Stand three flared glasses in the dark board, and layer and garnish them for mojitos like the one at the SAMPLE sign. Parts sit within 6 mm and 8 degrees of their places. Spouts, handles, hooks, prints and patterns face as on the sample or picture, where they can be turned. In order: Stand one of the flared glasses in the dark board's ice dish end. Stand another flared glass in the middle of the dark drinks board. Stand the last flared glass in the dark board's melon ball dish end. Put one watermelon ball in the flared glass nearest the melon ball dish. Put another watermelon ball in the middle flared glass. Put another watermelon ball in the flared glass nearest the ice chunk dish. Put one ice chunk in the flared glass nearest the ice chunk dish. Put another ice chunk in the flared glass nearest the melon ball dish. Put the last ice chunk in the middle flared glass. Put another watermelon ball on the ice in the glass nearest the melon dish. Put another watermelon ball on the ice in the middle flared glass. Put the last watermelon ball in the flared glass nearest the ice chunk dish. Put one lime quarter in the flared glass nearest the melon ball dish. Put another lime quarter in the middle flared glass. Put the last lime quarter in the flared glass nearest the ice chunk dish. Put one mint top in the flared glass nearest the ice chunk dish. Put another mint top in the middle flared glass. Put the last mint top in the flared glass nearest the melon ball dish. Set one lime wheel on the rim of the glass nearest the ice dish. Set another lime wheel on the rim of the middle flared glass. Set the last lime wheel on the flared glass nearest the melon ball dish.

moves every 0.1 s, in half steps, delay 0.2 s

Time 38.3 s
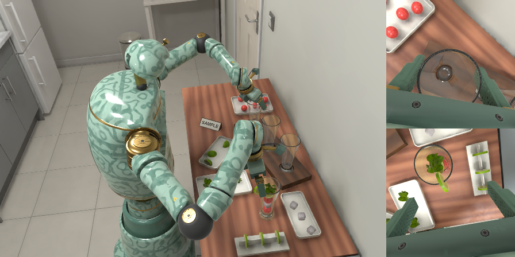C540 R542716435517598502510500401110e493688379 L558732565541587529559500419079e498673610

L498516498
L498514498
L498508500
L498502500
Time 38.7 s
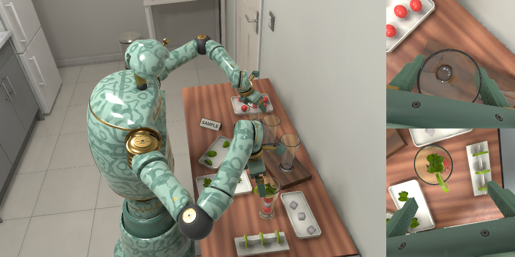C540 R542716435517598502510500401110e493688379 L558735565541587529559500419079e499675610

hold
hold
L498500500500500500515
hold
hold
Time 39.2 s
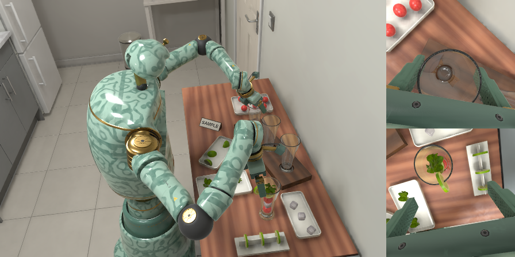C540 R542717435517598502510500401110e493688379 L558736565541587529559500419079e499675610

hold
hold
hold
hold
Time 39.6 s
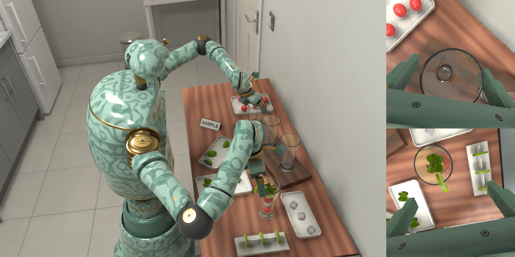C540 R542717435517598502510500401110e493688379 L558736565541587529559500419094e499675610

L500474500
L500446500
L498422502
L499420513500502502500
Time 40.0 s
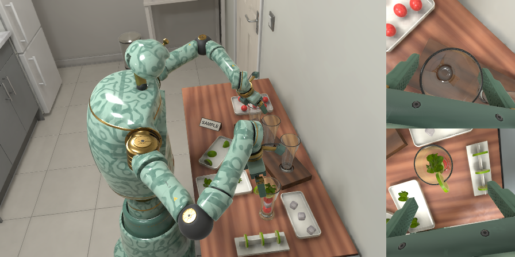C540 R542717435517598502510500401110e493688379 L558734565541587529559500419094e499675610

L500442541497506507500
L504476571494510509500
L505510593492514512500
L505534601491518516500
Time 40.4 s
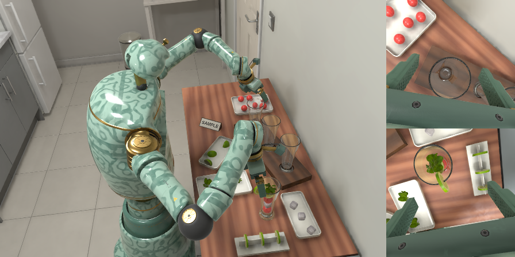C540 R542717434517598502510500401110e493688379 L558720568540588528557500418094e495667613

L505548601491520518500
L506556597491520516500
L505564593493520516500
L506572587493520518500
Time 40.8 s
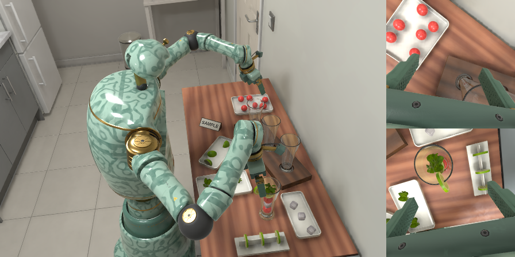C540 R542717435517598502510500401110e493688379 L559725589532593517546500411094e485676625

L505580574495518517500e491534508
L504584560495518515500e502532500
L504576538496514511500
L504558518
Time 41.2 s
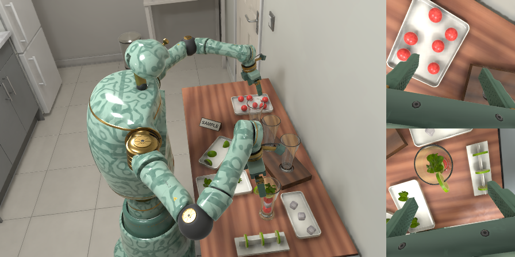C540 R542716435517598502510500401110e493688379 L560740607522597508534500406094e481685629

L503530505500502502500
L500508500
hold
hold
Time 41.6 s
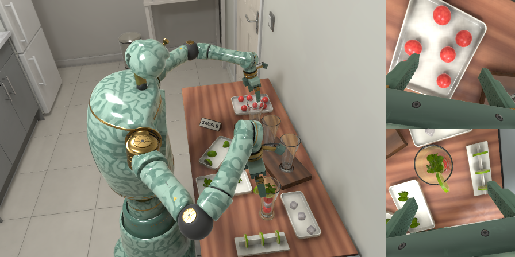C540 R542717435517598502510500401110e493688379 L561753612517599504528500404094e482690628

L498508500500500500460
L496520503500500500460
L495532503500500500460
L496538503
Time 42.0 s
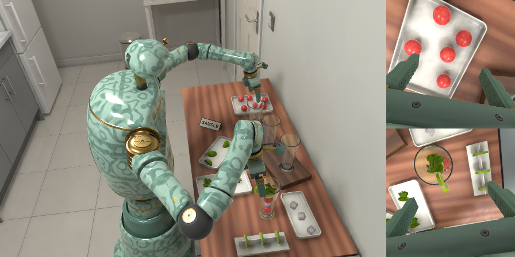C540 R542717435517598502510500401110e493688379 L561753612516599505528500404083e482690628

L500544502
L504544501
L504540501
L504530501
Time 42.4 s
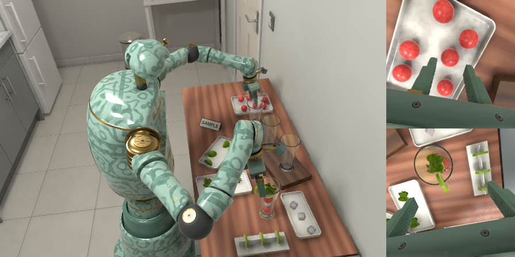C540 R542717435517598502510500401110e493688379 L560761613516599504528500404043e482694627

L503522504
L502518502
hold
hold
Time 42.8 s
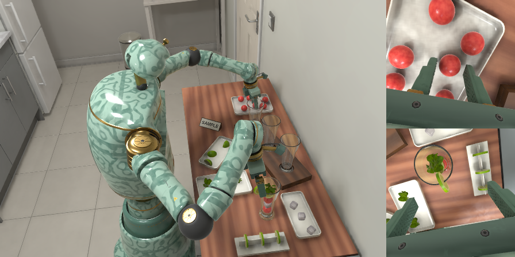C540 R542717435517598502510500401110e493688379 L561769613516599504528500404043e483697626

hold
hold
L500500500500500500488
hold
hold
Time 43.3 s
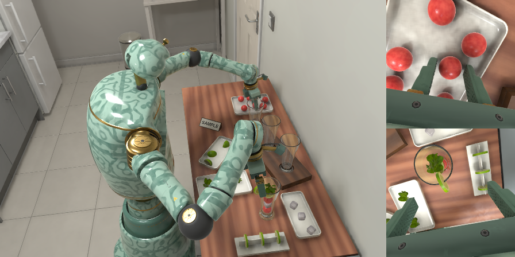C540 R542717435517598502510500401110e493688379 L561770613516599505528500404043e484698626

hold
hold
L498498500500500500497
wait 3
L500474498
L500444498
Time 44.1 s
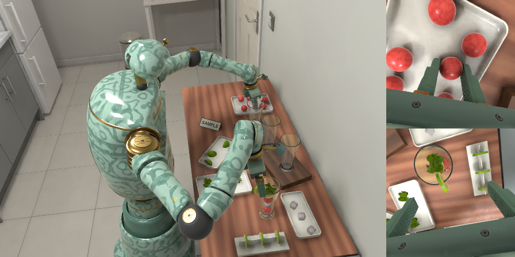C540 R542717435517598502510500401110e493688379 L561770613516599505528500404033e484698626

L498412498e492456512
L497396496500502500500
L496388482502504500500
L494392462502506498500
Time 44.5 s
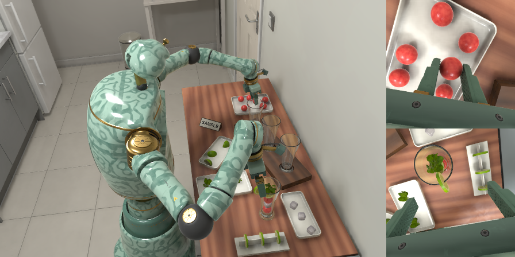C540 R542717435517598502510500401110e493688379 L561760613517599505528500404033e483693627

L489402439500508498500
L486414423500510500500
L486426411500510500500
L486436403500510498500e522456477
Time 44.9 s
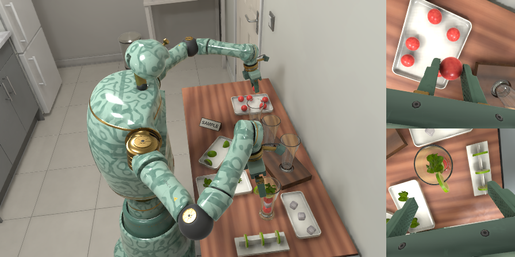C540 R542717435517598502510500401110e493688379 L560738606518598504524500403033e482684628

L485446397500510498500
L484454393500510500500
L484464393500508500500
L485474397500508498500
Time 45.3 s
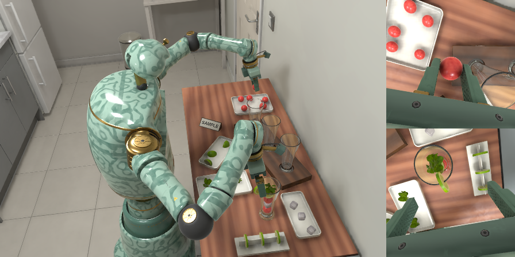C540 R542717435517598502510500401110e493688379 L558724586520598503517500401033e486676624

L490494420500506498500
L493512446
L497514474
hold
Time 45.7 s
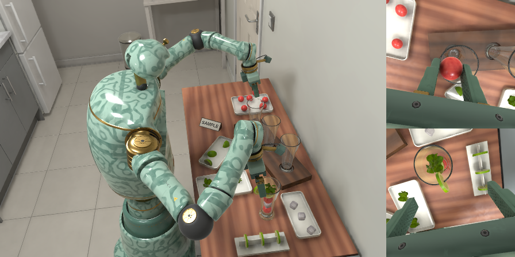C540 R542717435517598502510500401110e493688379 L555719566521598503511500401033e493671616

hold
hold
L498516500
L498536500
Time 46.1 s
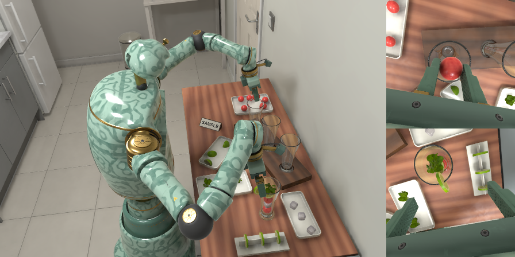C540 R542717435517598502510500401110e493688379 L555721562521598502511500401033e495671614

L498546500
L500546500
L500540500
L498530500500502500500
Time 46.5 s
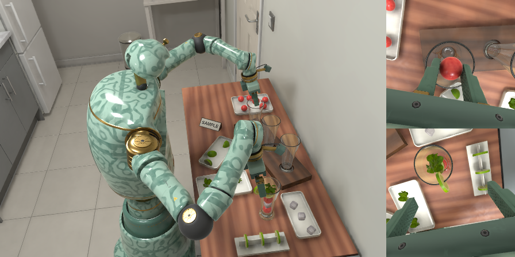C540 R542717435517598502510500401110e493688379 L555728562521598502511500401033e495675615

L498516500
hold
hold
hold
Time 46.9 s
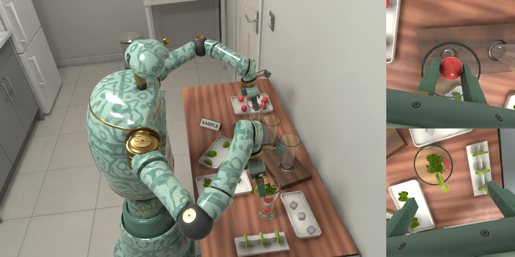C540 R542717435517598502510500401110e493688379 L555734562521598502510500401033e495679615

L498500500500500500505
hold
hold
hold
L500498500
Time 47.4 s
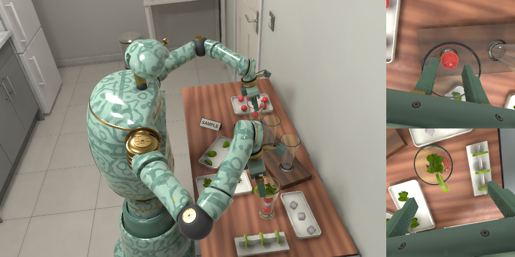C540 R542717435517598502510500401110e493688379 L555734562521598502510500401038e495679615

hold
hold
hold
L498474498
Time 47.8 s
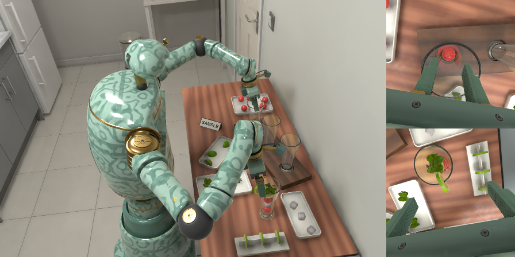C540 R542717435517598502510500401110e493688379 L555734562521598502510500401038e495679615

L498446500
L497426505
L495426513
L488448541
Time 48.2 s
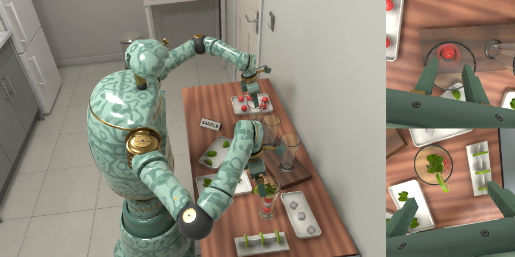C540 R542717435517598502510500401110e493688379 L555727562521598502510500401038e495676615

L482482569e459492541
L476516591500498502500
L473536597
L473552597501500504500
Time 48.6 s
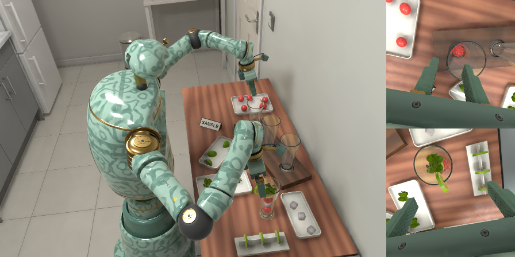C540 R542717435517598502510500401110e493688379 L552719573521598502510500401038e490671619

L477558595
L477566588500500502500
L478574582500500502500
L484582571
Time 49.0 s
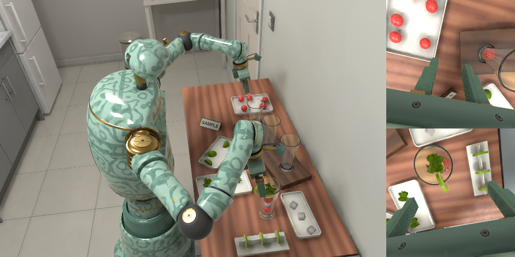C540 R542717435517598502510500401110e493688379 L547730593519598502510500401038e478679630

L489586557500500502500
L495574536
L500556518
L499530506
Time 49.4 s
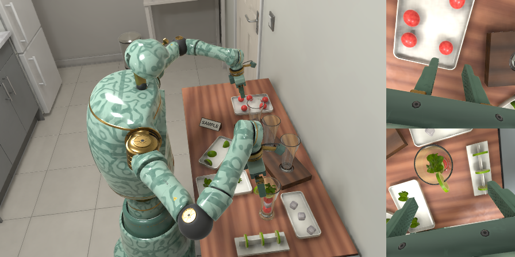C540 R542717435517598502510500401110e493688379 L544747606517599502510500401038e469687635

hold
hold
hold
L502504498500490500505
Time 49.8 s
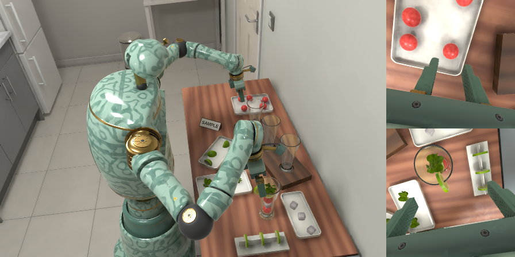C540 R542717435517598502510500401110e493688379 L544753608517598502510500401038e468690636

L505508497500480500500
L505510497500472500500
L504508497500464500500e511494496
L504508497500460500500e515492493
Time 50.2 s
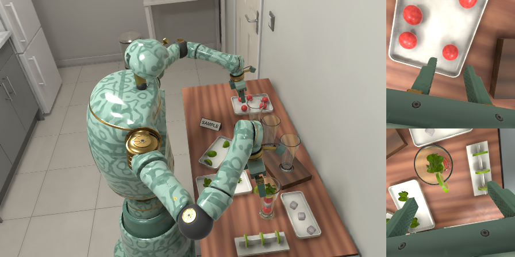C540 R542717435517598502510500401110e493688379 L544754607517598504520500402043e469690635

L504508497500460500500
L504508497500460500500
L502510498500460500500
L504510499500460498500
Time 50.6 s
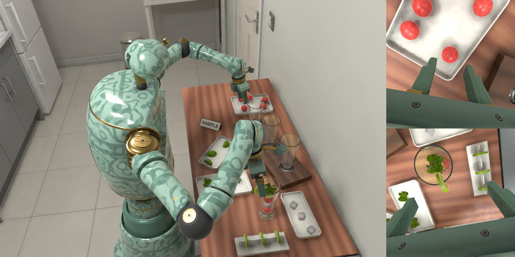C540 R542717435517598502510500401110e493688379 L545756607515599508546500411043e472689634

L502510500500460498500
L502510500500460500500
L502510500500460500500
L502510500498460500500
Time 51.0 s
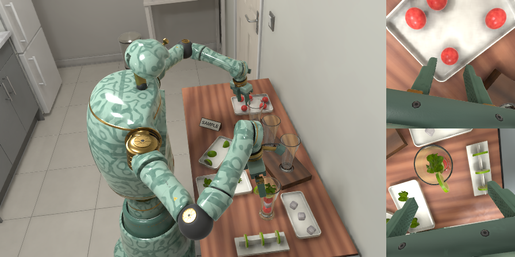C540 R542717435517598502510500401110e493688379 L546758607513598512570500429043e475690632

L498514502500462500500
L499524504500468500500
L501536506500476500500
L503542505500486500500
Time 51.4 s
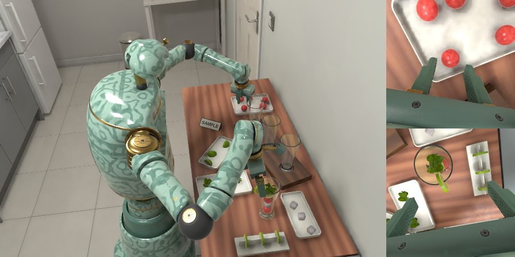C540 R542717435517598502510500401110e493688379 L546761607508598515587500452043e478690630

L503540505
L501524504
hold
hold
